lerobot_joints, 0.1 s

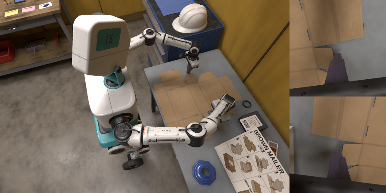R joints 94 22 -114 56 105 -74 31, 602 -215 836, 0 -1 -100, 1 100 -1, 0. L joints 86 21 -98 53 93 -81 31, 608 197 835, 0 1 -100, 2 100 1, 0. Torso joints 340. Base. Camera 107 -506 1928, 10 48 -87, 96 -29 -6
{"right_j1.pos": 93.6, "right_j2.pos": 22.4, "right_j3.pos": -114.0, "right_j4.pos": 55.9, "right_j5.pos": 105.5, "right_j6.pos": -73.7, "right_j7.pos": 31.2, "right_grip.pos": 0, "left_j1.pos": 86.3, "left_j2.pos": 21.0, "left_j3.pos": -98.1, "left_j4.pos": 52.8, "left_j5.pos": 92.6, "left_j6.pos": -80.6, "left_j7.pos": 30.9, "left_grip.pos": 0, "t1.pos": 339.9, "forward.pos": 0.0, "left.pos": 0.0, "turn_left.pos": 0.0}

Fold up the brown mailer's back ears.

{"right_j1.pos": 91.4, "right_j2.pos": 24.1, "right_j3.pos": -113.8, "right_j4.pos": 55.2, "right_j5.pos": 104.8, "right_j6.pos": -72.0, "right_j7.pos": 29.0, "right_grip.pos": 0, "left_j1.pos": 84.7, "left_j2.pos": 22.6, "left_j3.pos": -98.7, "left_j4.pos": 52.4, "left_j5.pos": 92.7, "left_j6.pos": -78.5, "left_j7.pos": 28.8, "left_grip.pos": 0, "t1.pos": 340.4, "forward.pos": 0.0, "left.pos": 0.0, "turn_left.pos": 0.0}
